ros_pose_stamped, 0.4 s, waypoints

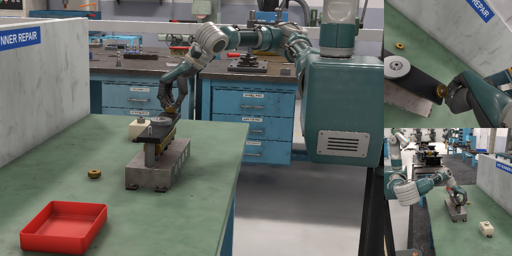R 459 -254 139, -2 -2 -100, 100 -7 -2, 2, tips 13 45 119, 16 67 126, 4 58 123, -12 60 122, -27 62 109. Base. Camera 163 1204 450, 16 -96 -24, -99 -17 2
pose: {position: {x: 0.4587, y: -0.2537, z: 0.1390}, orientation: {x: -0.732, y: -0.682, z: 0.012, w: 0.000}}
gripper: {position: 0.0023}
thumb: {thumb_x: 0.0133, thumb_y: 0.0452, thumb_z: 0.1193}
index: {index_x: 0.0155, index_y: 0.0667, index_z: 0.1256}
middle: {middle_x: 0.0042, middle_y: 0.0582, middle_z: 0.1229}
ring: {ring_x: -0.0125, ring_y: 0.0598, ring_z: 0.1217}
little: {little_x: -0.0274, little_y: 0.0618, little_z: 0.1089}
base: {forward: 0.0000, left: 0.0000, turn_left: 0.000}

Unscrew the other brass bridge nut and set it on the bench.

pose: {position: {x: 0.4596, y: -0.2350, z: 0.1412}, orientation: {x: -0.431, y: -0.902, z: 0.001, w: 0.003}}
gripper: {position: 0.0210}
thumb: {thumb_x: 0.0161, thumb_y: 0.0260, thumb_z: 0.1255}
index: {index_x: 0.0214, index_y: 0.0615, index_z: 0.1256}
middle: {middle_x: 0.0042, middle_y: 0.0632, middle_z: 0.1249}
ring: {ring_x: -0.0125, ring_y: 0.0638, ring_z: 0.1217}
little: {little_x: -0.0274, little_y: 0.0658, little_z: 0.1089}
base: {forward: 0.0007, left: 0.0009, turn_left: 0.009}
